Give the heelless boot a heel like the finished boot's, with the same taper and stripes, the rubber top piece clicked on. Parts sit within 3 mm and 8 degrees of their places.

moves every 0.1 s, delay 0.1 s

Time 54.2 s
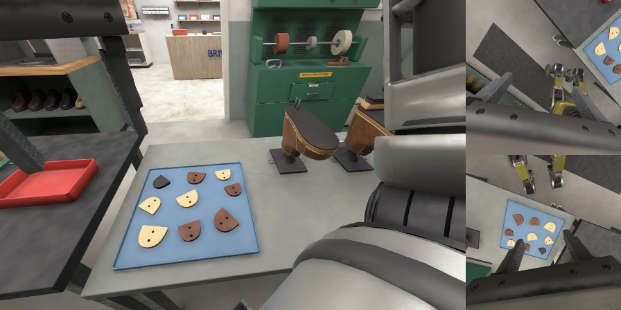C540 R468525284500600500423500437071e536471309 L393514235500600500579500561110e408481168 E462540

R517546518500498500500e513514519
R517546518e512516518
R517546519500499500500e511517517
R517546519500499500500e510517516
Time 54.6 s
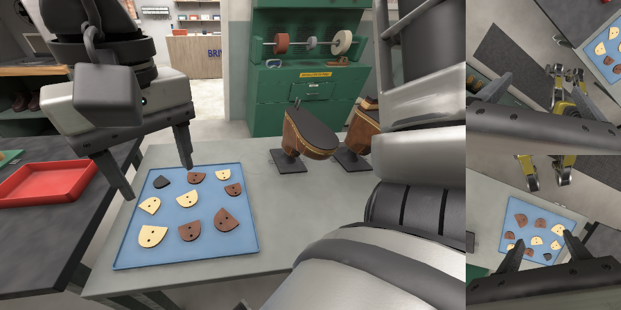C540 R475546292500600500424500435071e542477317 L393514235500600500579500561110e408481168 E462540

R517546518500499500500e508517516
R517546518500498500500e508518515
R516546518
R516547518501499500500e505527519
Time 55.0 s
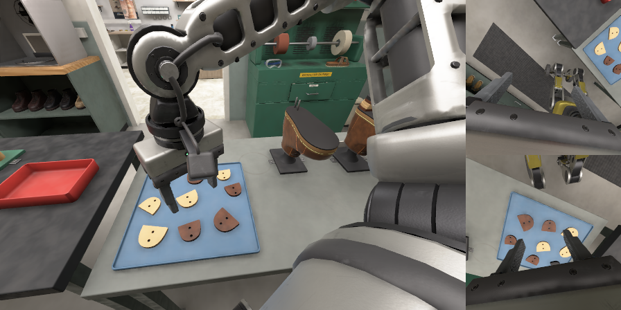C540 R482566300500600499425500434071e546485324 L393514235500600500579500561110e408481168 E462540

R515547518501499500500e508539524
R515547517500499500500e513549525
R515546517500499500500e516552521
R513542514501499500500e514546515
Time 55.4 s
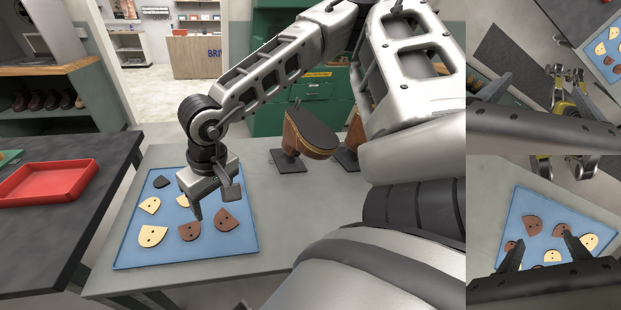C540 R489586307500600499426500432071e549501333 L393514235500600500579500561110e408481168 E462540

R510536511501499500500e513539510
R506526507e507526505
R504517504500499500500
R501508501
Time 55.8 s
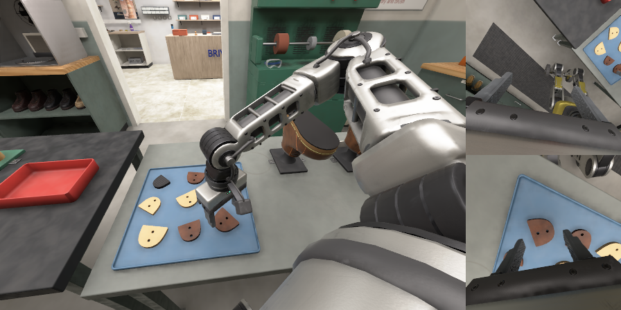C540 R494602312500600500427500431071e555518338 L393514235500600500579500561110e408481168 E462540

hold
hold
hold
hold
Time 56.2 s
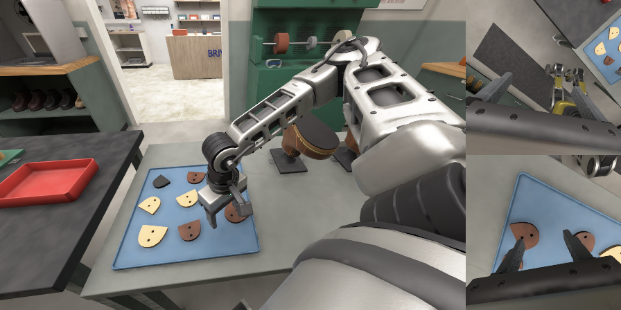C540 R494603312500600500428500431071e554518338 L393514235500600500579500561110e408481168 E462540

R505506507500499500500e509508500
R508513513500498500500e516515500
R508517512500498500500e512515500
R504517508e503513500
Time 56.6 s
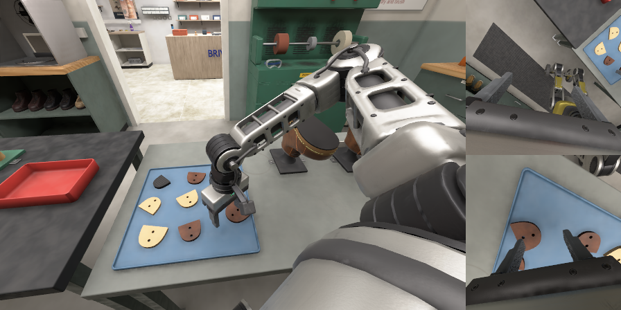C540 R496607316500600500429500430071e558523338 L393514235500600500579500561110e408481168 E462540

R502515504e501509501
R501513501e500509501
R500508500e499510500
R499505500e501510500
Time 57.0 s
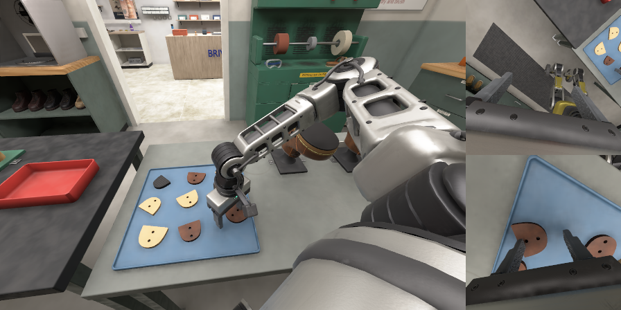C540 R497613317500600500429500429071e559527338 L393514235500600500579500561110e408481168 E462540

R500505499500500500480
hold
R501505498
hold
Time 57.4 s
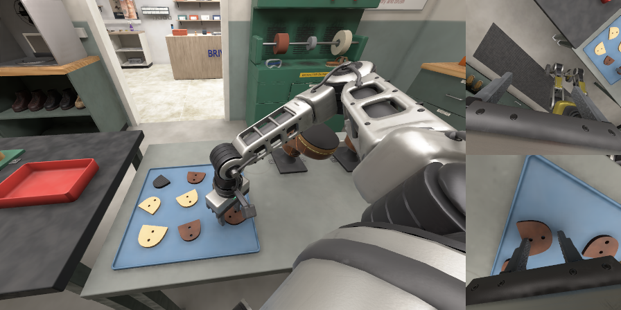C540 R497613318501600502429502429052e558528339 L393514235500600500579500561110e408481168 E462540

R501505499498500501500
hold
hold
R501498499
R501491499
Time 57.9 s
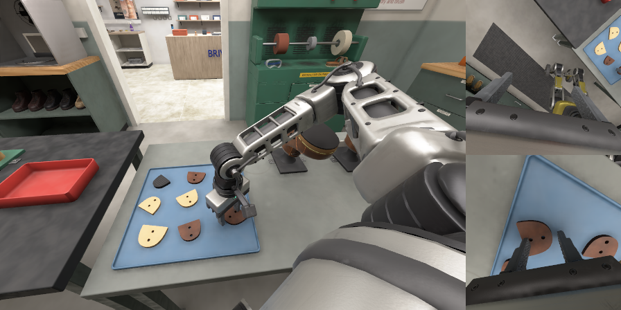C540 R497613318500600501429501429051e559528339 L393514235500600500579500561110e408481168 E462540

R502487501
R504488502500501500520
R506494504500502500500
R505500504
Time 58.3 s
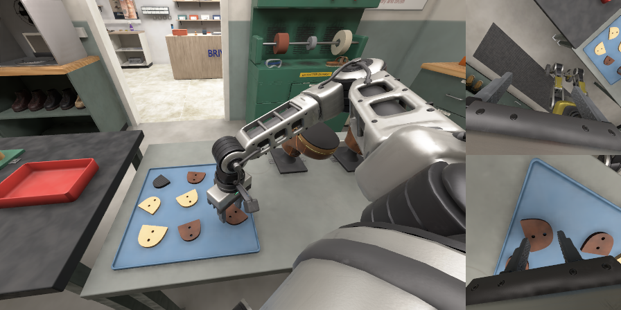C540 R498609318500600500429500430057e562526338 L393514235500600500579500561110e408481168 E462540

R504502502
hold
R500500500
hold
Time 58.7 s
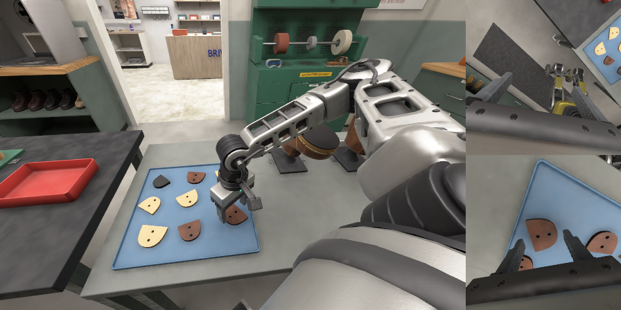C540 R499609319500600500428500430071e564527337 L393514235500600500579500561110e408481168 E462540

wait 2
R500509500
R500517500500501500500
R500514500
R500507500
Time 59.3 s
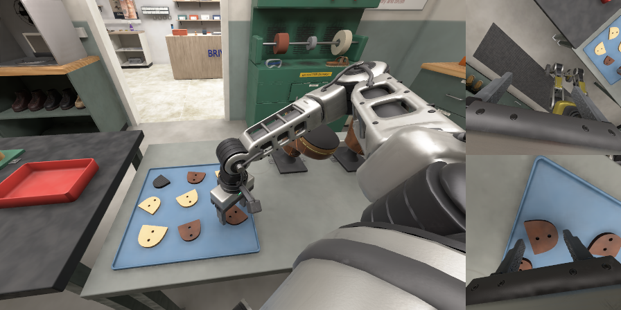C540 R499612319500600500428500431071e563528337 L393514235500600500579500561110e408481168 E462540

hold
hold
hold
R500500500500500500480
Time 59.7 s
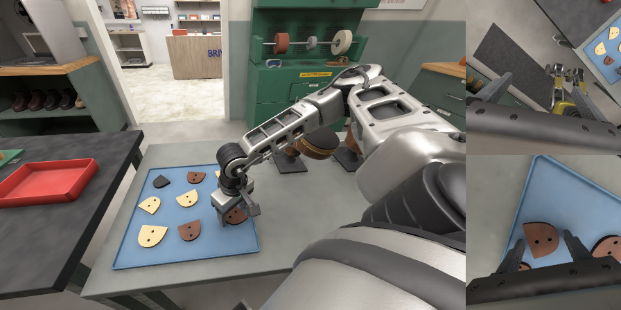C540 R499614319500600500428500431071e562529338 L393514235500600500579500561110e408481168 E462540

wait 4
R500500500500500500495
hold
hold
R502492502500500500490
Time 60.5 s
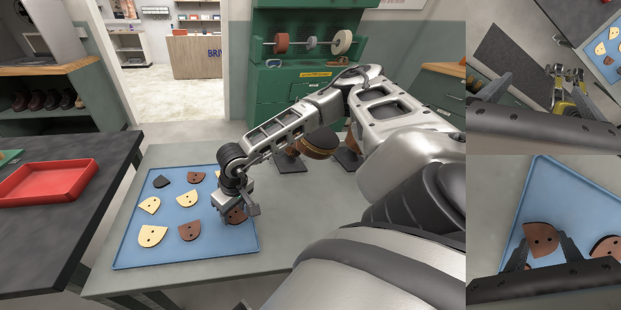C540 R499614319500600500428500431055e562529338 L393514235500600500579500561110e408481168 E462540

R506483506500501500500
R511473511500508500500
R515467516500515500500
R519464520500521500500e531489485
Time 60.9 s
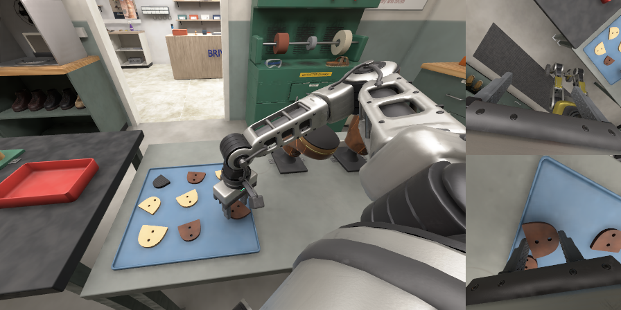C540 R502607321500600500424500435054e568527336 L393514235500600500579500561110e408481168 E462540

R521464522500524500500e531492483
R522464523500526500500
R523464523500526499500
R523464524500525499500
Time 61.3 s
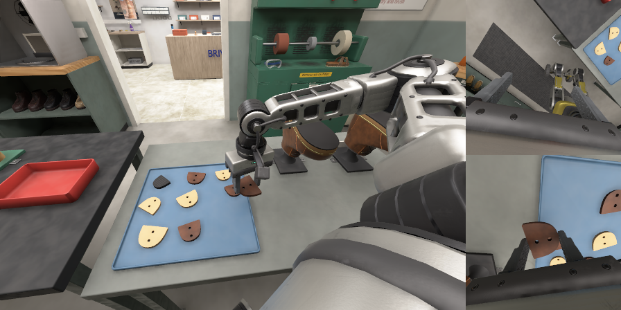C540 R512590332499600500405499468054e585525326 L393514235500600500579500561110e408481168 E462540

R523465525500525500500
R523466525500526500500
R523466524500526499500
R523466525500525499500
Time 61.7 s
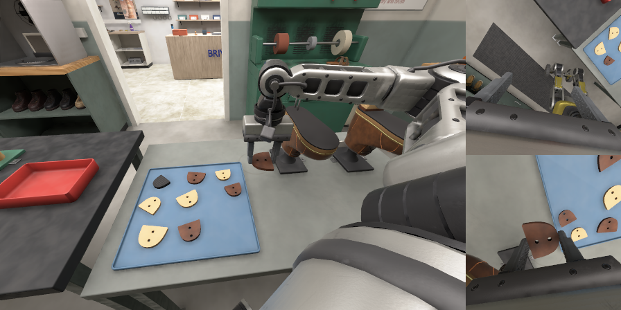C540 R521577341499600500400499501054e591526322 L393514235500600500579500561110e408481168 E462540

R524466525500525500500
R525467525500526500500
R525467526500526499500
R524467526500525499500
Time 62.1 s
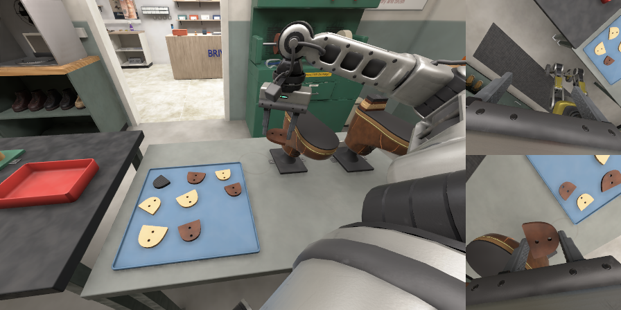C540 R532560353499600500410500543054e593526319 L393514235500600500579500561110e408481168 E462540

R524468526501525499500
R522472524501523500500
R520476521500520500500e496487501
R519476521500519500500e496481500
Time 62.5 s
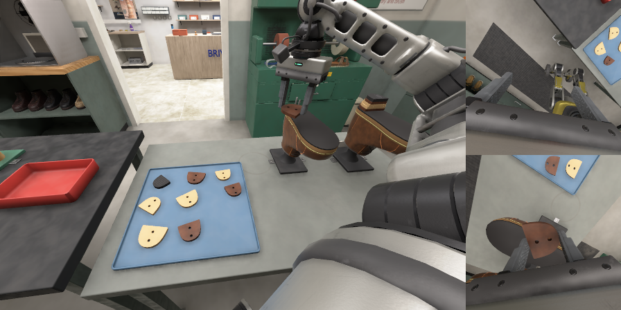C540 R542547363499600500431500572054e592522320 L393514235500600500579500561110e408481168 E462540

R522472524501522499500e495476499
R526471527500525499500e492472499
R528472528500526500500e489471500
R527475527501525500500e487476502
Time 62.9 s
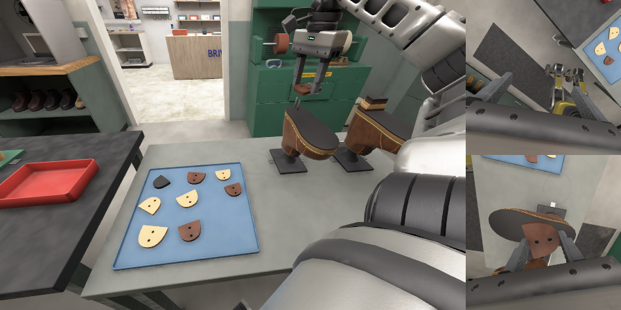C540 R553536374499600499459501591054e588511320 L393514235500600500579500561110e408481168 E462540

R523480525501524499500e485480503
R518488521500521499500
R512496514500514499500
R507502508501508499500
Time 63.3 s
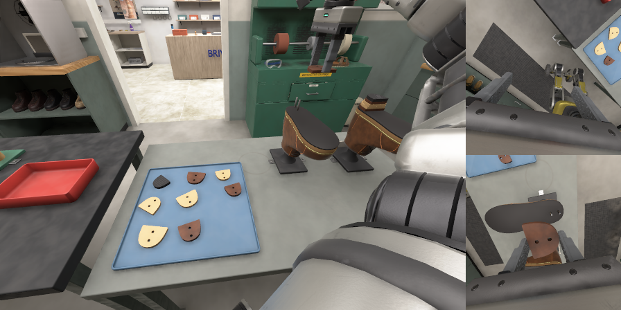C540 R561528382499600500488500599054e583504321 L393514235500600500579500561110e408481168 E462540

hold
hold
hold
hold
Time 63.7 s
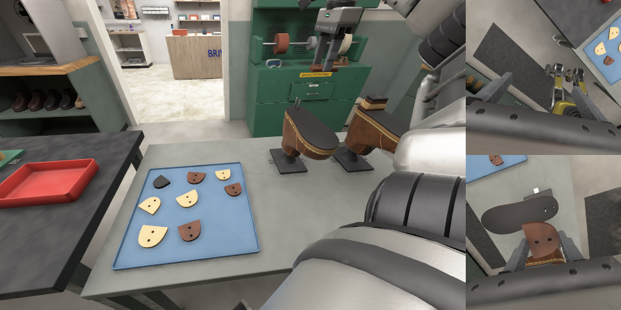C540 R563529384500600500495500600054e583504322 L393514235500600500579500561110e408481168 E462540

R495506503499499500500
R491512507499498500500
R487519510500498500500
R486524510500498501500
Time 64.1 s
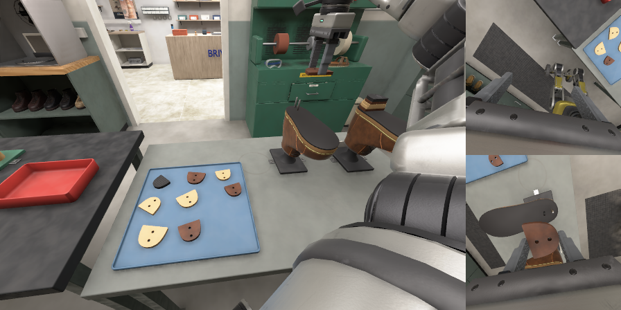C540 R560533387500600500493500600054e581505324 L393514235500600500579500561110e408481168 E462540

R487528509500498501500
R490531508500498500500
R493528505501498500500
R496523502501498500500
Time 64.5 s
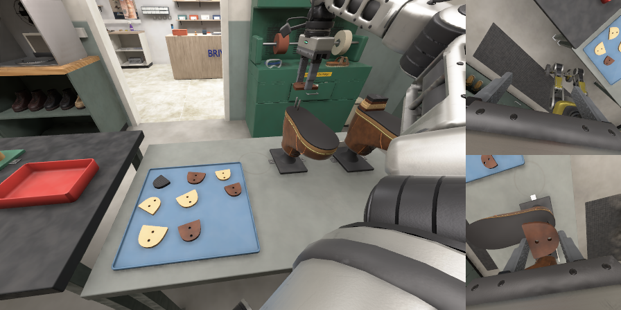C540 R556545390500600499491501600054e580508325 L393514235500600500579500561110e408481168 E462540

R498515501500498500500
R500510501e501509502
R500507500
R500507500
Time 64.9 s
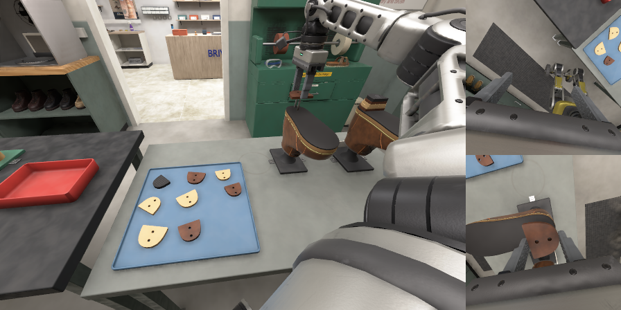C540 R555551391500600500488500599054e581512326 L393514235500600500579500561110e408481168 E462540

R500506500
R500508500
R500512500
R500516500
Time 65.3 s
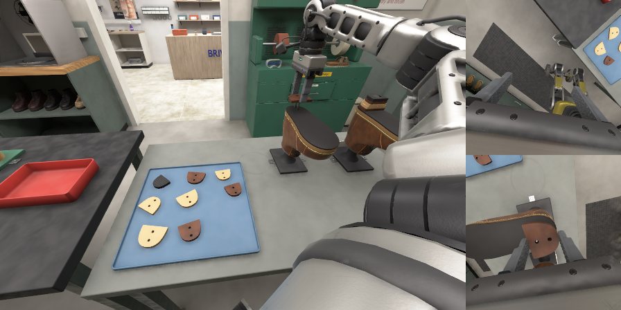C540 R555554391500600500489500599054e582513326 L393514235500600500579500561110e408481168 E462540

R500517500
R500516500
R500511500
R500506500
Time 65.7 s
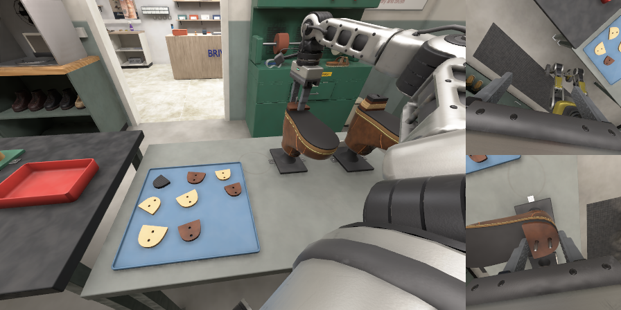C540 R555561391500600500488500599054e584516326 L393514235500600500579500561110e408481168 E462540

hold
hold
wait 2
R500501500500500500516
hold
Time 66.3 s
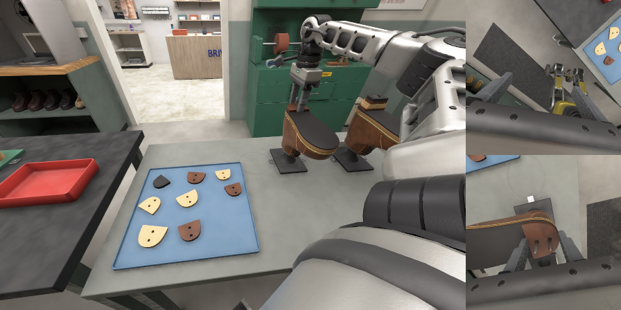C540 R555561391500600500489500599054e584517325 L393514235500600500579500561110e408481168 E462540

hold
hold
R500496500
R500490500
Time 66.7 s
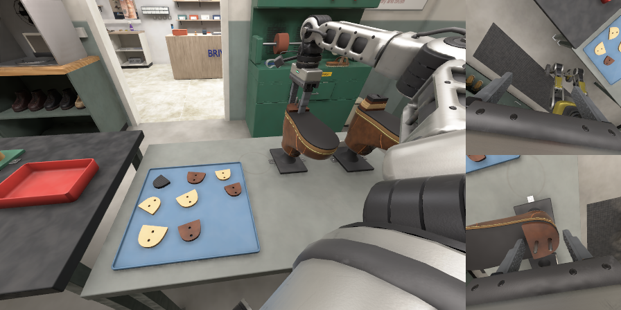C540 R555562390500600500489500599070e584517325 L393514235500600500579500561110e408481168 E462540

R494485497
R485482491
R474484484500496500512
R464491478500488500500
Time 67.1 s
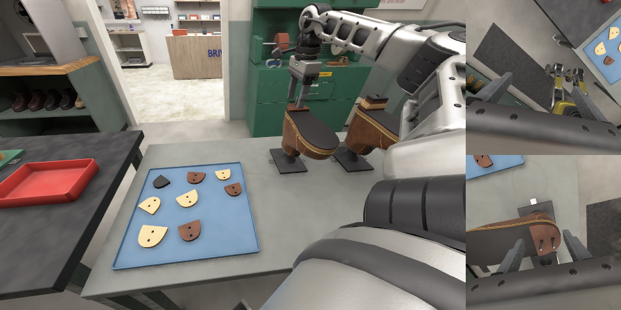C540 R551555388500600500488500599071e583515325 L393514235500600500579500561110e408481168 E462540

R459499474500482500500
R458505473500478500500
R458510474499476500500
R458513474499475501500
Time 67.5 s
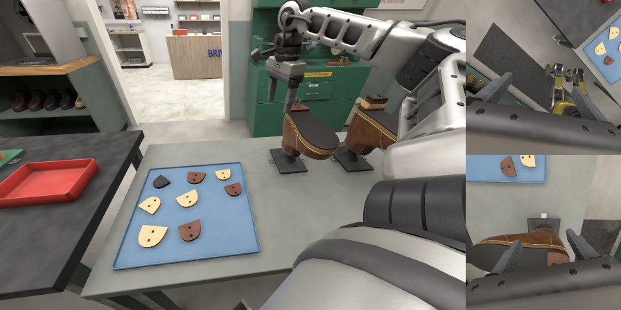C540 R531556376501600500457500590082e582514326 L393514235500600500579500561110e408481168 E462540

R459516474500475501500
R460518474500475501500
R461520475499475500500
R461521476499475500500e480494509
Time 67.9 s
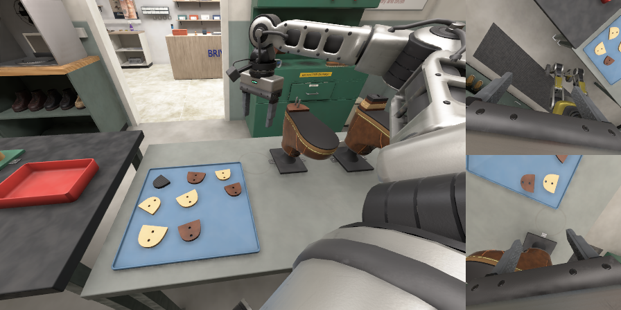C540 R514564365500600500427500568082e576514330 L393514235500600500579500561110e408481168 E462540

R461523476500475500500
R462524476500475501500
R463525477500475501500
R464526478500476500500
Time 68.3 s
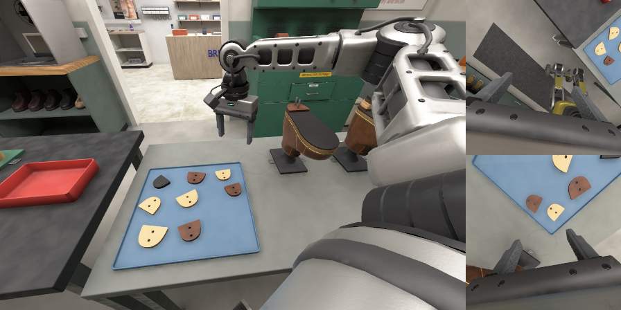C540 R497574355500600500407500536082e566513334 L393514235500600500579500561110e408481168 E462540

R464527478500476500500
R464529478500475501500e467501508
R465530478500475501500e465504507
R466531478500475500500e464510507
